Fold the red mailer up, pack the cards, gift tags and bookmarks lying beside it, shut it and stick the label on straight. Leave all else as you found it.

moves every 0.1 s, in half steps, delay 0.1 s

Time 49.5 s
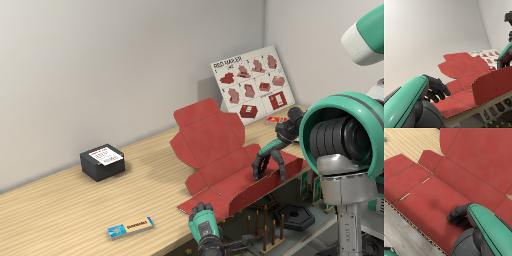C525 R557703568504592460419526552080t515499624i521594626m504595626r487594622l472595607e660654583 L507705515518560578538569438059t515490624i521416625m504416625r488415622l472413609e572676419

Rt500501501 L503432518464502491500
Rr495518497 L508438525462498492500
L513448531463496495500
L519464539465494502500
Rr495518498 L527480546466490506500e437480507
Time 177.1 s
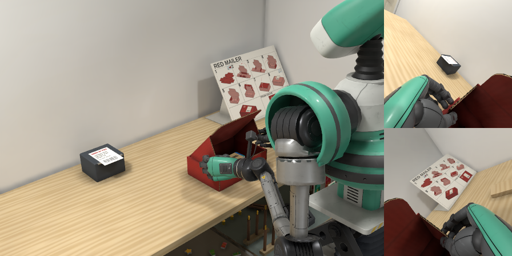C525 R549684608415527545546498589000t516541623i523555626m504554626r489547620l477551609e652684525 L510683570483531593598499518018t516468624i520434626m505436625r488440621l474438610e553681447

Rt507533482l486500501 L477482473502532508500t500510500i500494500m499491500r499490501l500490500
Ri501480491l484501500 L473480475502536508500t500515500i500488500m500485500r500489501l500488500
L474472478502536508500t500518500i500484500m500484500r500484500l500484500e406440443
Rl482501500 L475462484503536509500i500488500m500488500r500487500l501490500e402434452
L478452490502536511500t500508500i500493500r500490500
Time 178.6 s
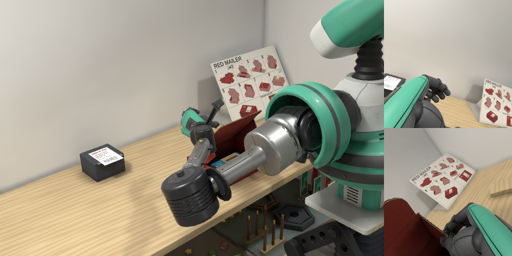C525 R549684608415527545547499589000t517541623i519555626m504554626r489547620l463559611e652684524 L505647570544538581580525445062t515492624i521415625m504414625r488414622l473412609e492628434

Rt504532482m501487493l500498500 L525476543489506509500e483522548
Ri500480490l498499500 L530480549485508512500e485538559
L538480551484510513500e486538572
Ri499480491l498498500 L547490555478510515500e485536588
Ri498483492 L555496558473510516500
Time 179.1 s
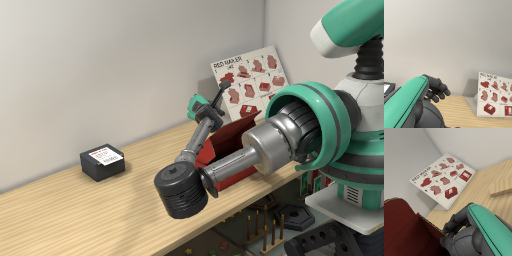C525 R549685608415527545547499589000t517541623i522554625m505554626r489547620l468553610e652684524 L512642581546550574573526437062t515492624i521415625m504414625r488414622l473412609e487634448

L560504554468512515500
Ri496485493 L557508547468512515500
L553512540467512514500
Ri498483493l498498499 L549510535467512514500
Ri499481492l498498499 L548510532468512512500
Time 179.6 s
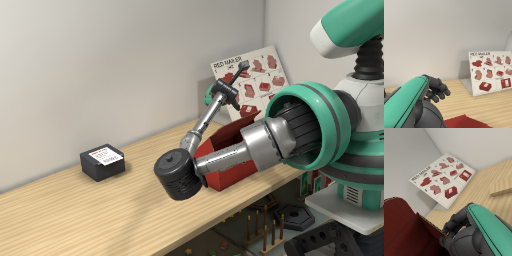C525 R549685608415527545546499589000t518541623i521555625m505554626r489547620l467553610e652684524 L526644594544573552563516424062t515492624i521415625m504414625r488414622l473412609e486640476

Ri498482492 L547510531468514512500
Ri496485494l498497500 L543510529468514512500e516474585
Ri498482492 L540508524471514512500
L524506514481508507500
L508502505
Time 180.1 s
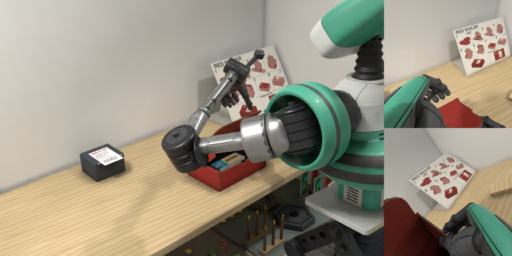C525 R549685608415527545546499589000t518541623i522555626m505554626r489547620l467554610e652684524 L538647600540589523552499415062t515492624i521415625m504414625r488414622l473412609e489635499

hold
hold
hold
L494520506
Ri498483492m500488494l497498499 L488538507502498501500
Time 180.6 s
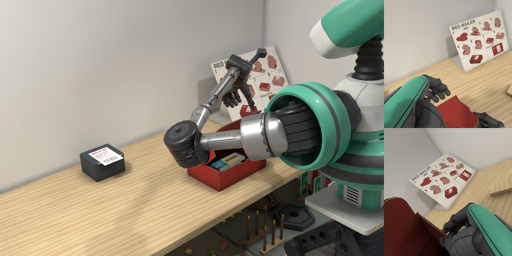C525 R549685608415527545546499589000t518541623i522554626m505554626r489547620l467553611e652684524 L539648601539590520551496414062t515492624i521415625m504414625r488414622l473412609e490634501

L496546495507498504500
Ri497484493 L512540482514498507500
Ri495488495m501490495l498497499 L518544476521500512500
L517552482522500514500
Rt502533482i498484493 L507558493515500510500t498502500
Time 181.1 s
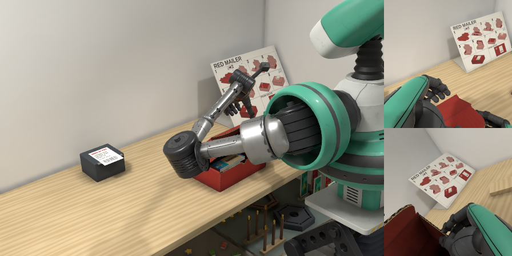C525 R549685607415528545546499589000t518541623i522554626m503553626r489547620l467554610e652684524 L539657599535589528552507415061t517490624i521415625m504414625r488414622l473412609e490640495

Ri498482492l498497499 L501558503508500506500t498499500i500502500m500502500r500502500l500502500
L495552508510500507500t499496500i500503500m500501500
L491542511513500509500t499489500i500506500m500503500r500504500l500505500e505516482
Rt502533482i503478489l497497499 L489532509517500511500t500478497i500510499m500505499e503514481
L489522509519498510500t500476496i500511499m500507499r500505500l500505500e503514481
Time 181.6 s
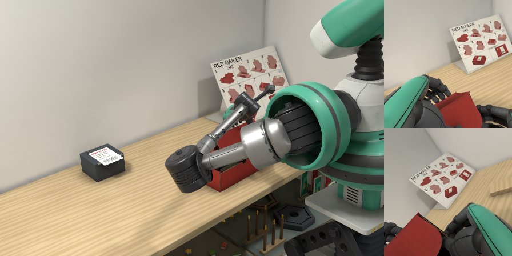C525 R549685608415527545546499589000t517541623i516554625m503553626r489547620l466554610e652684524 L539669600529588538550520416057t517489624i521418625m504416625r488417622l473415609e491646489

L489518509518498509500t499486498i500504500m500503500e505518484
Ri500482492 L488512511515500510500t499494499i500504500m500504500r500508500l499507500
L486512510513500509500t499501500i500502500m500502500
L490508508512498508500
Rt500533482i503478489l497497500 L492506504508498505500t498498500
